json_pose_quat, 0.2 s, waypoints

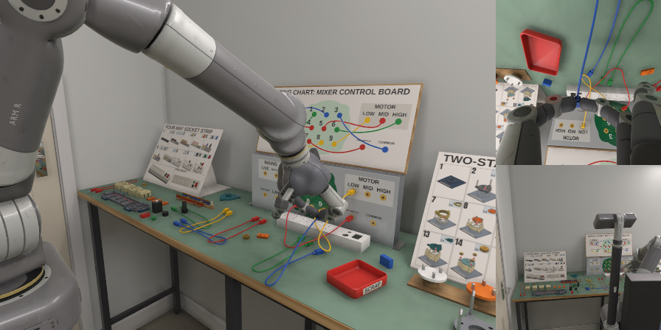R 645 -225 135, 54 3 -84, -9 100 -2, 4, tips 0 -15 159, 30 109 170, 0 12 161, -30 122 159. Base. Camera 47 -651 416, 65 73 -22, 75 -66 -1
{"arm": {"position": [0.645, -0.225, 0.135], "rotation": [0.280, -0.045, 0.959, 0.000], "gripper": 0.004, "thumb": [0.000, -0.015, 0.159], "index": [0.030, 0.109, 0.170], "middle": [0.000, 0.012, 0.161], "ring": [-0.030, 0.122, 0.159]}, "base": [0.000, 0.000, 0.000]}

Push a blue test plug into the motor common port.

{"arm": {"position": [0.677, -0.241, 0.161], "rotation": [0.279, -0.053, 0.959, 0.000], "gripper": 0.000, "thumb": [0.000, 0.000, 0.149], "index": [0.030, 0.114, 0.166], "middle": [0.000, -0.011, 0.146]}}
